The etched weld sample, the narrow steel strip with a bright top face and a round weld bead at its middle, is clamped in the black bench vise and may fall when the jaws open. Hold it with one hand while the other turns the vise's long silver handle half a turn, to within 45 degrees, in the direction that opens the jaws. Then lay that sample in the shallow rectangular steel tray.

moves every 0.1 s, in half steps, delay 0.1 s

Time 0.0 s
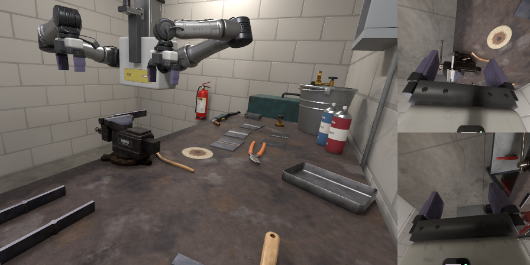C516 R378509469500600500587500451094e324479528 L468514462500600500587500451094e541458498

hold
B500504498
B500516494
B500531488
B500545482
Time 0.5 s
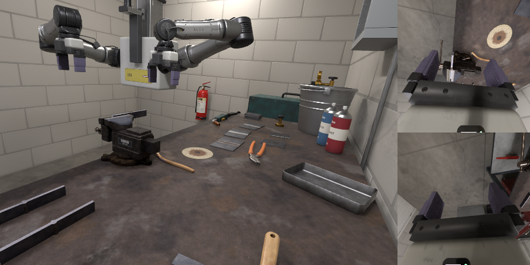C516 R381509467500600500587500450094e328479527 L470514459500600500586500450094e545458493

B499555478
B498559477
B498558477
B497553479
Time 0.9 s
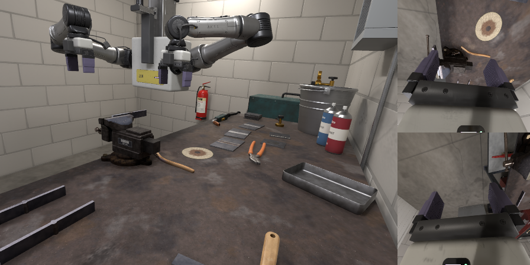C516 R395509459500600500583500444094e345479522 L484514444500600500583500444094e559458474

B496543482
B497529488
B499513494
hold
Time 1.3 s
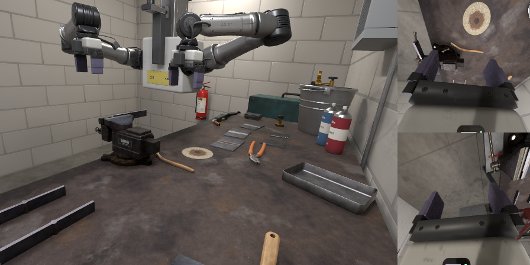C516 R403509454500600500581500441094e356479519 L491514436500600500581500441094e567458463

hold
hold
hold
hold
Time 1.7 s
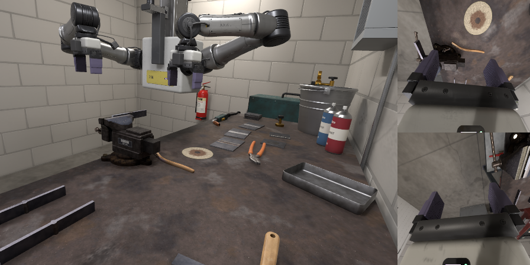C516 R402509454500600500581500441094e355478520 L490514437500600500581500441094e567458463

hold
hold
hold
R500500500500544500460 L486500502500498500460
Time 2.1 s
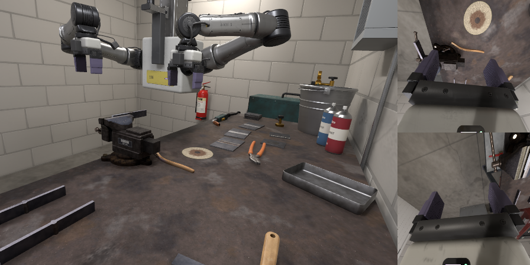C516 R402509454500600500581500441094e355479520 L490514437500600500581500441094e567458463

R500500500500586500460 L471502504500498500460
R500500500500604500460 L461502506500498500460
R500500500500606500500 L457502506500496500500
R500500500500606500500 L451504509500494500460
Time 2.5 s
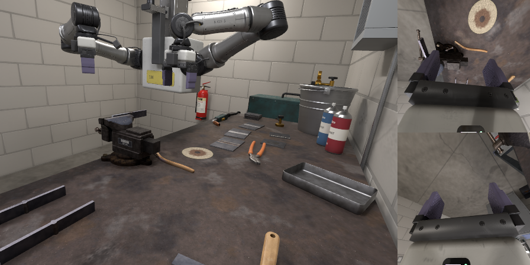C516 R402509454500600500525500403084e355477520 L483514438500600500582500443082e559451460

R500500500500606500460 L445508509500496500462
R500500500500606500500 L443510510501496502500
R500500500500604500500 L443512510501494502500
R500500500500606500500 L443514510
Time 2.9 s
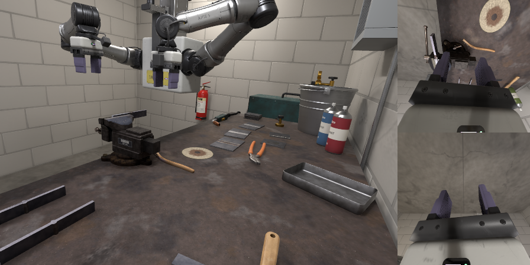C516 R402509454500600500449500414048e355476520 L471516440500600500584500446046e546443456

R498500501500606500500 L444516507500496500500
R498500501498606501500 L445516509498494501500
R500500500498604501500 L447518508499494503500
R502500499499604498500 L453518508501496502500
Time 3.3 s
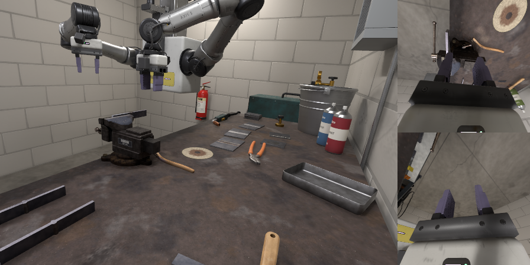C516 R402509455500600500404500474044e355474520 L459520442500600500586500449044e532439453

R502500499499606498500 L457518506500496500500e455510478
R500500500500606500500 L461518506500496500500e465522476
R500500500500606500500 L468516506e470516483
R500498500500606500500 L480510504e481506491
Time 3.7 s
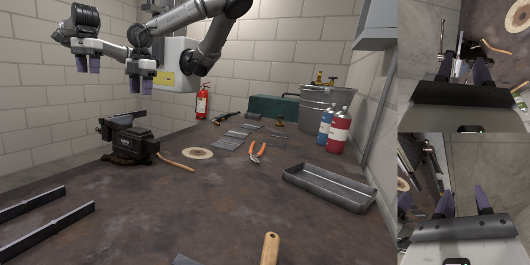C516 R402509454500600499413500549044e355472521 L451524443500600500587500451044e523441448

R500498500500606500500
R500500500500606500500
R500500500500604500500
R500500500500604500500
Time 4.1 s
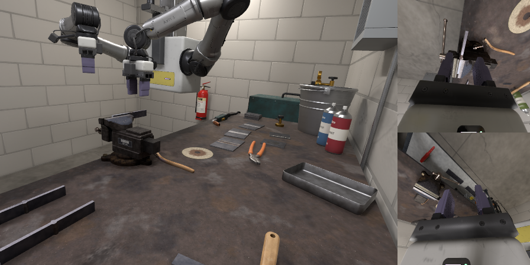C516 R402509454500600500472500596044e355470521 L450524443500600500587500451044e523441448

R500500500500606500500
R500500500499606498500 L500500500500498500500
R500504500501600497500
R504520500504570485500
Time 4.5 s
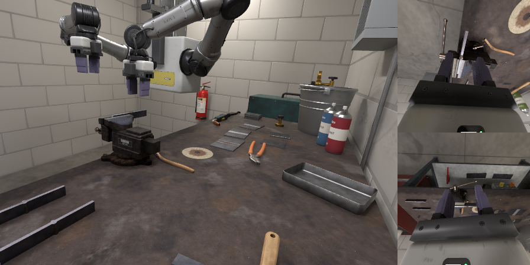C516 R402509454500600500546500589044e355467522 L450524443500600500588500452044e523441448

R511538500506536473500
R513548499505516467500
R513548499506514464500
R511548500506514464500
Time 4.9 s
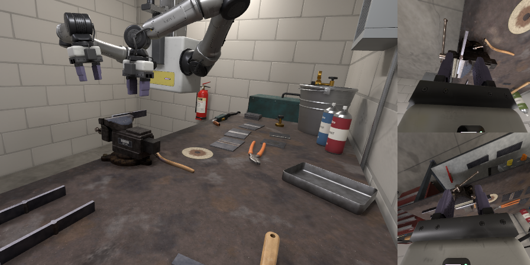C516 R404518454523597502561484578044e351478523 L450524443500600500588500452044e523441448

R513548499504514465500
R512548497504514465500
R512546497504514465500
R512546497504514465500
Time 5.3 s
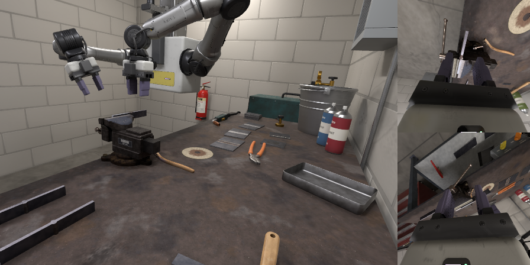C516 R407528454547588502562465570044e347491525 L450524443500600500588500452044e523441448

R512546497504514465500
R512546497504514465500
R512544497504514465500
R512544497504514465500
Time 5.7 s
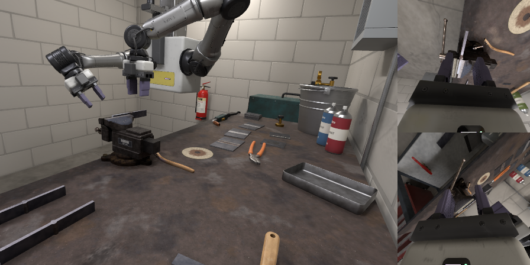C516 R410538453568574500558447562044e345505528 L450524443500600500588500452044e523441448

R513544494504514465500
R511546495506514464500
R511544495506514464500
R511544495504514465500
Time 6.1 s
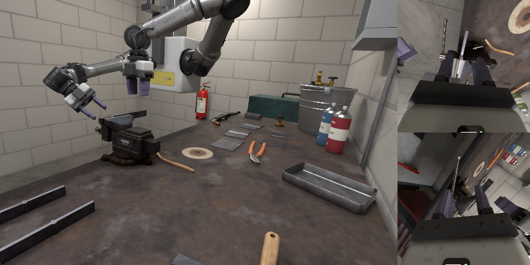C516 R412547452584554495548431554044e347520532 L450524443500600500588500452044e523441448

R511542495504514465500
R511544495504514465500
R510544493504516465500
R509542496504516465500
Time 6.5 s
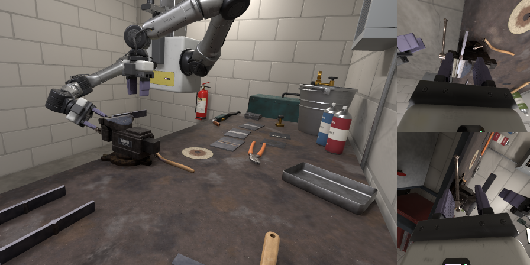C516 R414556451594531487534418547044e351534536 L450524443500600500588500452044e523441448

R509540496505514467500
R505526496504508479500
hold
hold
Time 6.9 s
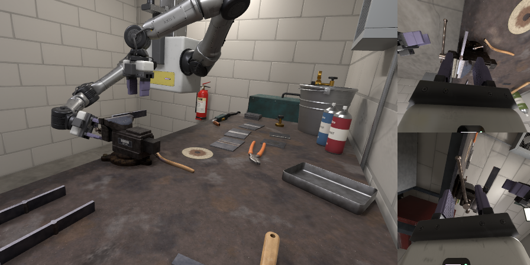C516 R415562450597516481523413543044e356542538 L450524443500600500588500452044e523441448

hold
R532510494499500503489 L498530496500502500489
R565518489499502503500 L496558495
R577520485 L498568495
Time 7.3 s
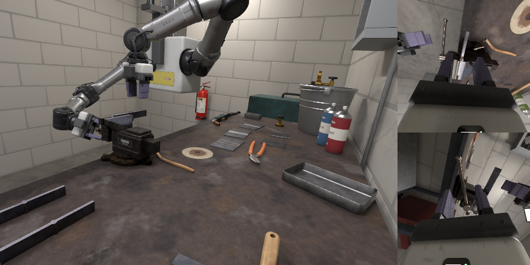C516 R419563449597517481524413543044e357543538 L449528443500600500587500451044e522442447

R567516488 L498560496
R556512488 L497552499
R545510489 L498542501
R528506494 L500524500
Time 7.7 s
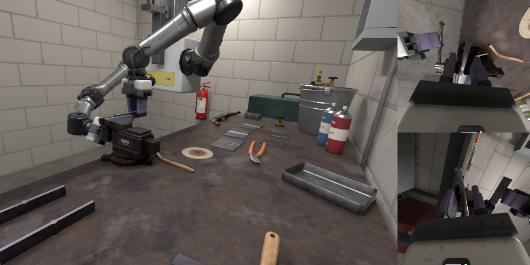C516 R434566447596517480524413543033e366545533 L449542442500600500587500451033e515448443

hold
hold
R498498501500500500467 L500500500500502500467
hold
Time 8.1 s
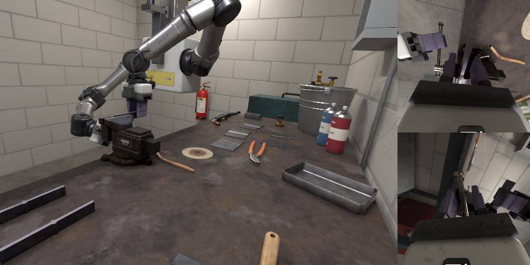C516 R435567446596518480525413543033e366545532 L449543442500600500587500451033e515448443

hold
hold
hold
hold
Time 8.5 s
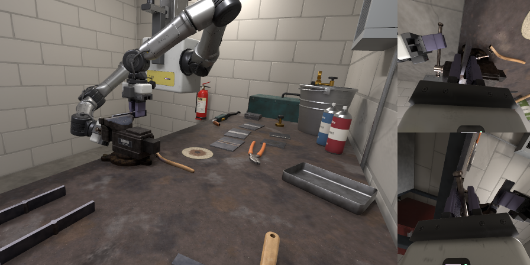C516 R435567446596518480525413543011e366545532 L449543442500600500587500451007e515448443

R500498500
hold
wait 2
R498508495482500508500
R492518488468500516500
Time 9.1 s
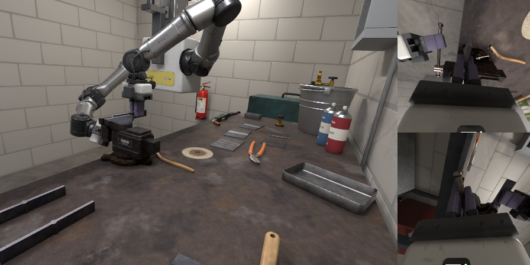C516 R435567446596518480525413543010e367546532 L449543442500600500587500451006e515448443

R491522484463500521500
R490520483461500522500
R489520481461500522500
R488518479461500522500
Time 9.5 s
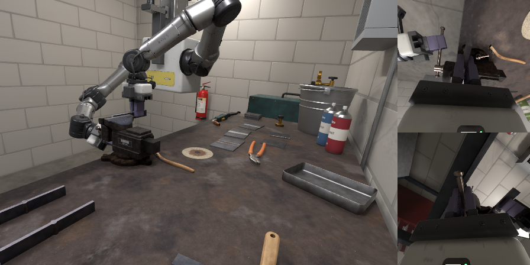C516 R433572443593525475536431563010e368546532 L449543442500600500587500451006e515448443

R488514477461500522500
R486512478461500522500
R485510476461500522500
R485508476460500522500
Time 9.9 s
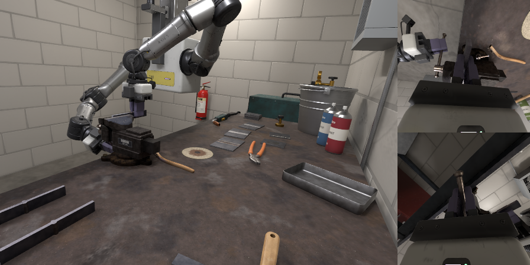C516 R431576438589531468544455578010e370546531 L449543442500600500587500451006e515448443

R484506474460500522500
R484502474461500522500
R484500474461500522500
R484498474460500522500
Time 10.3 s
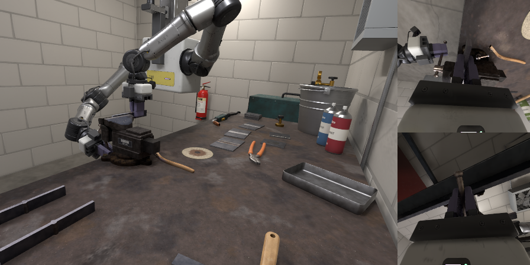C516 R427578432585534459548483586010e372546530 L449543442500600500587500451006e515448443

R484494474460500522500
R484492474460500522500
R486488473460500522500
R487486475460500522500
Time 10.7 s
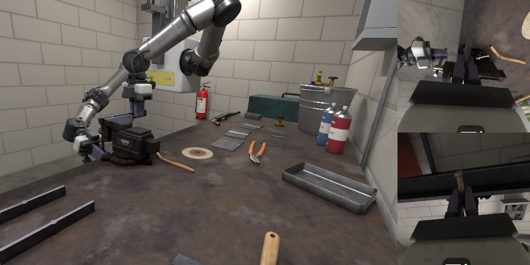C516 R424578427580534450549513586010e374546529 L449543442500600500587500451006e515448442

R487484475461500522500
R488482477461500522500
R488480479461500522500
R489478481461500522500
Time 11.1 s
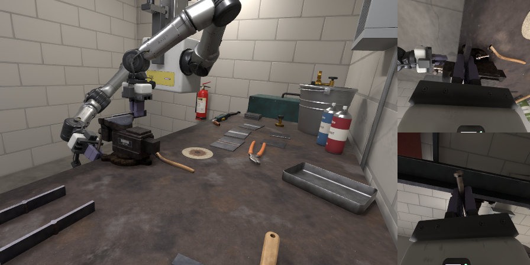C516 R421577421574531441545542579010e376547528 L449543442500600500587500451006e515448443

R490474483461500522500
R490474483461498522500
R492472486461498522500
R494470487463498521500
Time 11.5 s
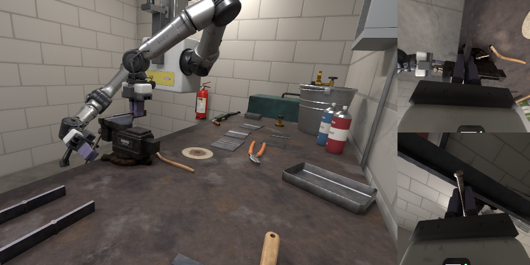C516 R418573416570526434536567564010e378547527 L449543442500600500587500451006e515448443

R495468489463500521500
R496468491463500521500
R497466493462498519500
R498466496462498519500
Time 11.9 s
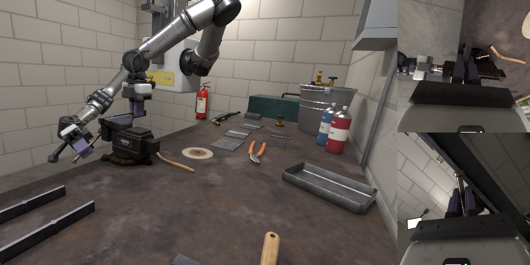C516 R415567412567518427525587544010e380548527 L449543442500600500587500451006e515448443

R499466498464498518500
R502466499464498518500
R503466503464498518500
R504466505465498520500
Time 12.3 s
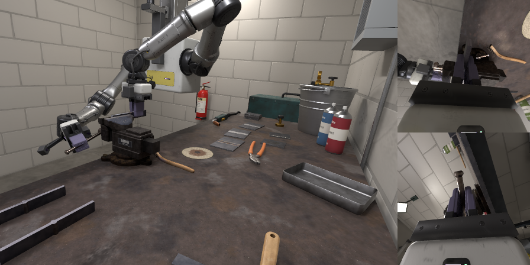C516 R414561410565508424511598519010e383549526 L449543442500600500587500451006e515448443

R505466506465498520500
R506468508466498517500
R507468510466498517500
R508468512466498517500
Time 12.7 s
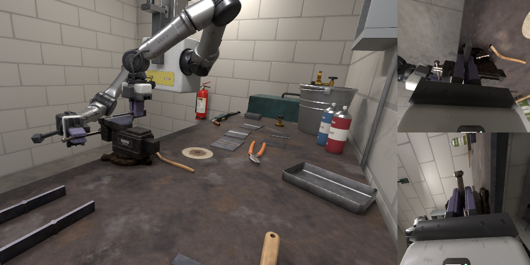C516 R414554409564497424496600493010e385550527 L449543442500600500587500451006e515448443

R511470515467498519500
R512470517467498519500
R513472518466498517500
R513474518470496516500
